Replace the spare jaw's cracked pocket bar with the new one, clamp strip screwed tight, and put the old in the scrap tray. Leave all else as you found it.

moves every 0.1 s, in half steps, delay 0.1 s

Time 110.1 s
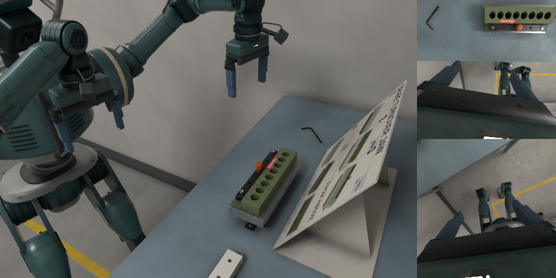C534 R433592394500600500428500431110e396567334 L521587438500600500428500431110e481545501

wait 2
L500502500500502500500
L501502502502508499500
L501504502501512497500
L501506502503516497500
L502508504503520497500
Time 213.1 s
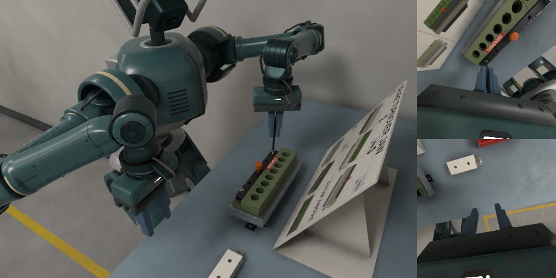C534 R471611347500600500445500416038e400584343 L536614420500600500400500501005e572572486

L500500500501390498500
L500500500500388497500e498478506
L500500500500386497500
L500500500500386497500
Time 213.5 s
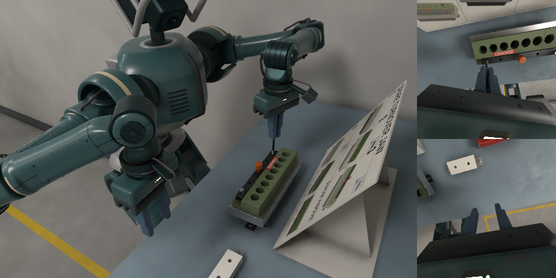C534 R471611347500600500445500416038e400584343 L536614420500600500438500421005e571568486

L500500500498386499500
L500500500498388499500e496478507
L500500500498386499500
L500500500501386498500
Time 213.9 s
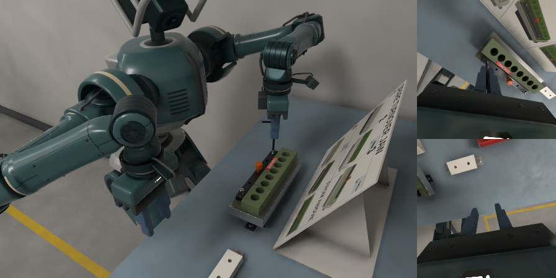C534 R471611347500600500445500416038e400584343 L537614420500600500520500402005e570564487

L500500500501386498500
L500500500500386497500
L500500500500386497500e493474505
L500500500500386497500
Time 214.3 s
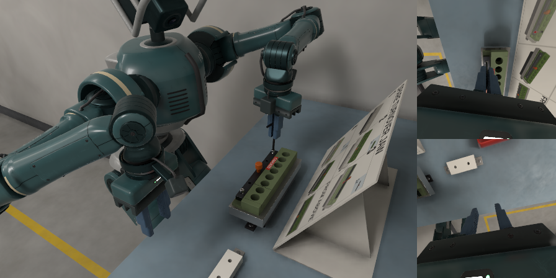C534 R471611347500600500445500416038e400584343 L536615420500600500581500442005e569560488

L500500500500386497500
L500500500500386497500
L500500500498386499500e488470505
L500498500498394499500
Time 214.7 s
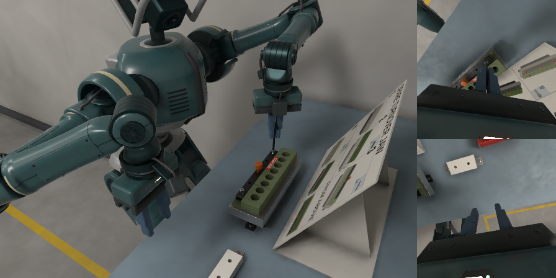C534 R471611347500600500445500416038e400584343 L536615420500600500597500523005e567554489

L500490500501436498500
L500484500501482498500
L500488500
hold
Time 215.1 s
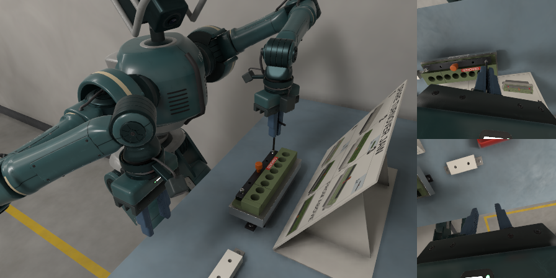C534 R471611347500600500445500416038e400584343 L536612420500600500582500558005e566551489

hold
hold
L500478500
L500456503499504502500
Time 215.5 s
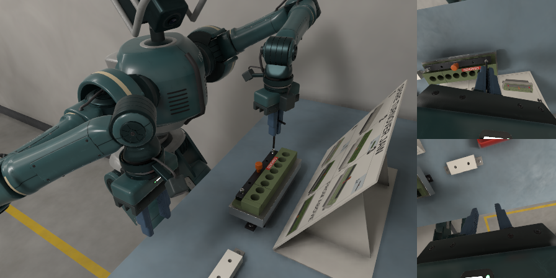C534 R471611347500600500445500416038e400584343 L536610420500600500582500557005e566551489

L504458511502524504500
L507474522504548508500
L513490534504572514500
R503500503 L513498543503586515500
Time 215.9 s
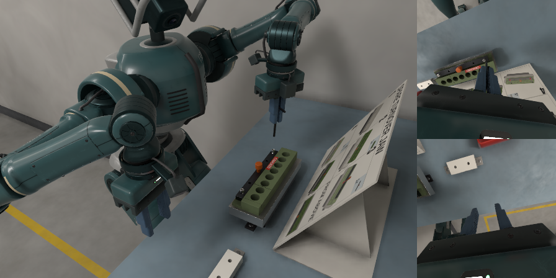C534 R471611347500600500445500416038e400584343 L538604425495600503596504527005e568553494

R517500517 L514504546501592517500
R532502533e537498484 L515506544500592518500e518536531
R551502548 L515506544498594521500e517536533
R563502562 L515504544496594523500e515536531
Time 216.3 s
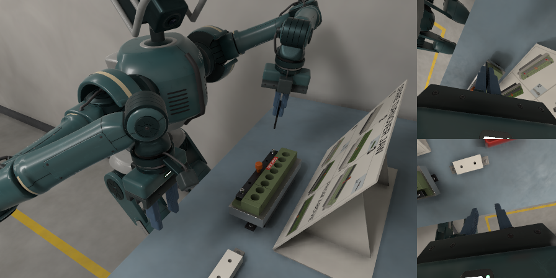C534 R477611353500600500445500416038e408584340 L541605435486599508590516459005e572561501

R570504569 L515504544493592523500
R571504568 L515504544491590526500
R571504568e595480487 L515504544488590527500e504516535
R570504570e592464497 L515504544487590528500e499496538
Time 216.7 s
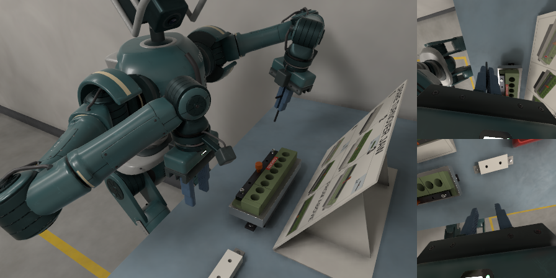C534 R494613371499600500445499416038e429582335 L545606446476596515532522408005e574568508

R570500570e591460504 L514502546484590528500e499500538
R571502571e597468509 L515502544483588530500e499504536
R570502569e598480518 L515504541483580530500e497498534
R570502569e598486523 L511502536482572527500e497500529
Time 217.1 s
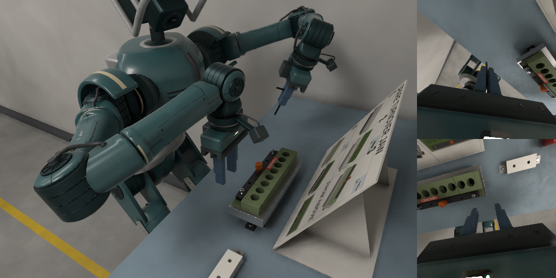C534 R509613386499600500445499416038e451575337 L548607455468592521467510406005e574568517

R571504568 L509502529486556522500e498502521
R569504567 L507502519490538515500e497496513
R560508559 L504500508494520508500e498496509
R548514549 Le499496502
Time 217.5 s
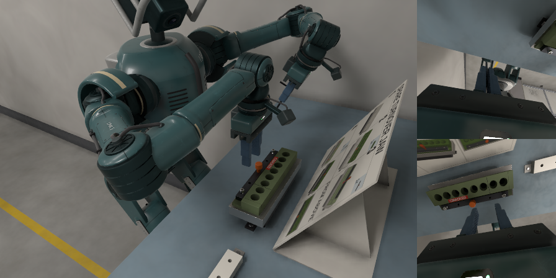C534 R522614399499600500445499416038e471573345 L549607459465591523445500416005e573567520

R528526529
R511532509
R502522501
hold
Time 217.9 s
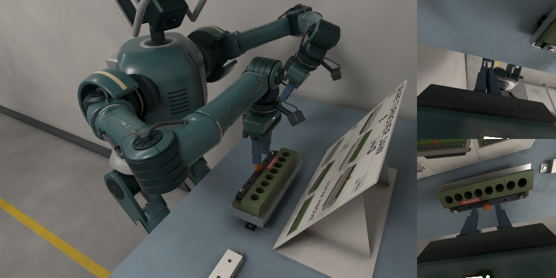C534 R526619403500600500445500416038e475576347 L549607458465591523445500417005e573567520

hold
hold
R497514500500502500500
R495526503
R497528503
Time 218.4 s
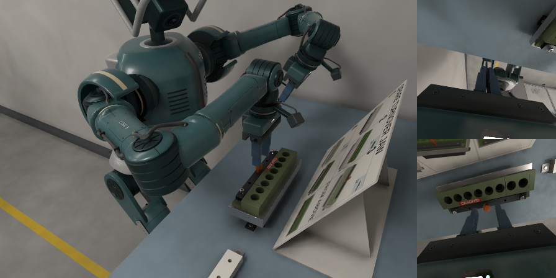C534 R525622403500600500445500417038e475577347 L549607458465591523445500417005e573567520

R499524502
R497522500
R500520500
R500512500
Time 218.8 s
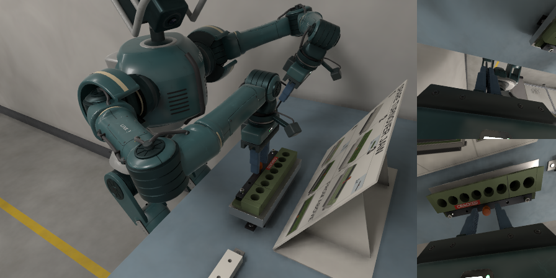C534 R525627403500600500444500417038e475580347 L549607458465591523445500417005e573567520

hold
hold
R500500500498500499462
hold
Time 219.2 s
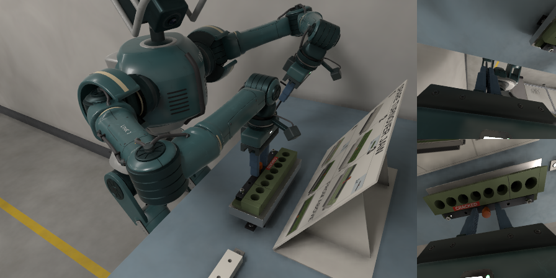C534 R525628403500600500444500417033e475580346 L549607458465591523445500417005e573567520

hold
hold
hold
hold
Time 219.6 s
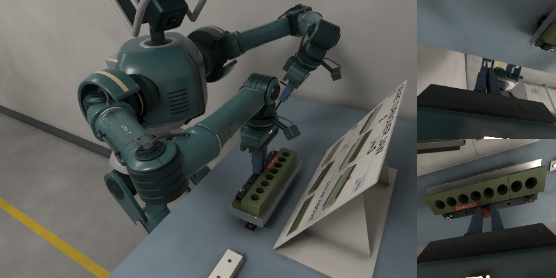C534 R525628403500600499444500417017e475580347 L549607458465591523445500417005e573567520

hold
hold
R500486500
R500476500
R500480500
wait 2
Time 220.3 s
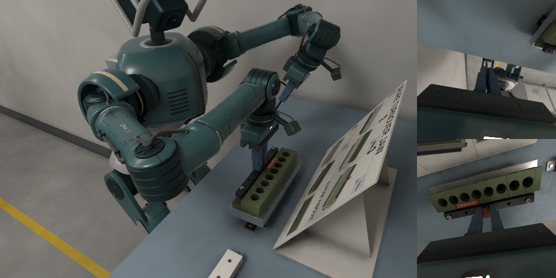C534 R525625403500600499444500417017e475578347 L549607458465591523445500417005e573567520

hold
R497482503
R488468508
R464472524
R439488540
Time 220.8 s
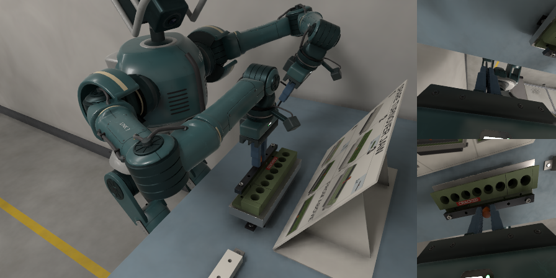C534 R521620406500600499444500417017e475576347 L549607458465591523445500417005e573567520

R430506545
R435522542
R456546531e503514500
R477564515
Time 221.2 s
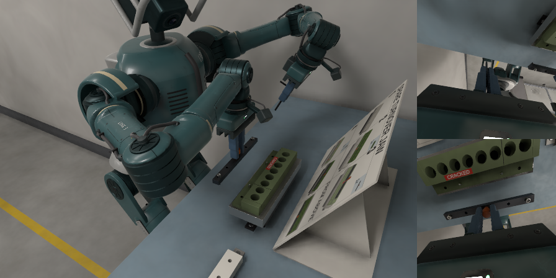C534 R509624414501600499445500417017e475577347 L549607458465591523445500417005e573567520

R492566506
R499560502
R500544500
R498532499
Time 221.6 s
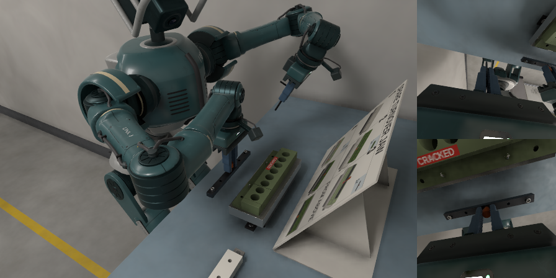C534 R507638415500600500445500417017e475585346 L549607458465591523445500417005e573567520

R499524502
R499522502
R500512500
hold
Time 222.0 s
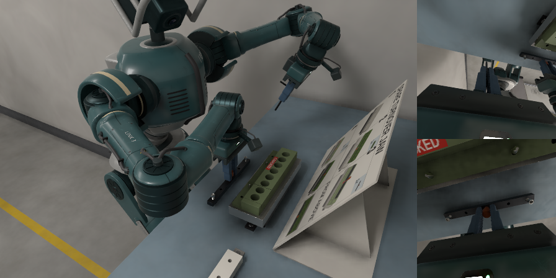C534 R507643415500600500445500417017e475587346 L549607458465591523445500417005e573567520

R500500500
hold
R500502500500500500521
hold
hold
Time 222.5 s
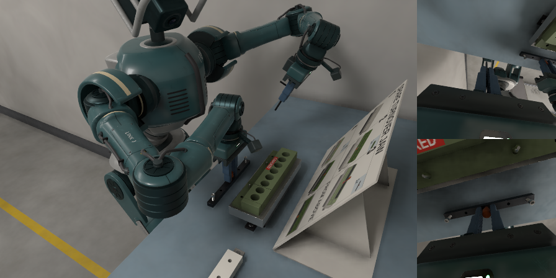C534 R507644415500600500445500417028e475587346 L549607458465591523445500417005e573567520

hold
hold
hold
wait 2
R500476500
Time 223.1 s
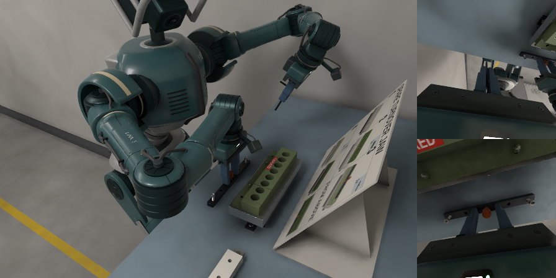C534 R507643415500600500445500417038e475588346 L549607458465591523445500417005e573567520

R500450500500502500536
R500428500500516500500
R501414498500532500500
R505416497504550498500
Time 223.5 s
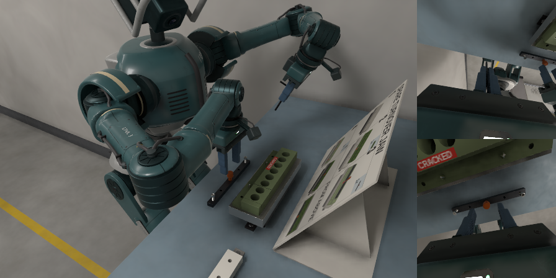C534 R507629415501600500435500424058e475580346 L549607458465591523445500417005e573567520

R515430492511564496500e475456492
R528462482522570493500e456490478
R542490475533572489500e438524465
R549504470539570488500e432538466
